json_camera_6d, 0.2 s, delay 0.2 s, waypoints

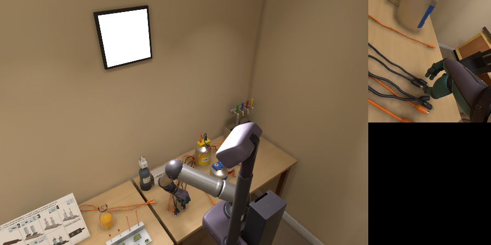R -10 535 1695, 1 83 56, 100 0 0, 22, tips 15 29 124, 23 65 125, 6 66 125, -10 40 66, -21 39 60. Base. Camera 2266, 0 -81 -58
{"arm": {"position": [-0.010, 0.535, 1.695], "rotation": [0.001, -0.556, 0.831, 1.000, -0.004, -0.004], "gripper": 0.022, "thumb": [0.015, 0.029, 0.124], "index": [0.023, 0.065, 0.125], "middle": [0.006, 0.066, 0.125], "ring": [-0.010, 0.040, 0.066], "little": [-0.021, 0.039, 0.060]}, "base": [0.000, 0.000, 0.000]}

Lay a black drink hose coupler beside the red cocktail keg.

{"arm": {"position": [-0.001, 0.541, 1.699], "rotation": [0.001, -0.556, 0.831, 1.000, -0.004, -0.004], "gripper": 0.022, "thumb": [0.015, 0.029, 0.124], "index": [0.023, 0.065, 0.125], "middle": [0.006, 0.067, 0.126], "ring": [-0.010, 0.040, 0.065], "little": [-0.021, 0.039, 0.060]}, "base": [0.000, 0.000, 0.000]}
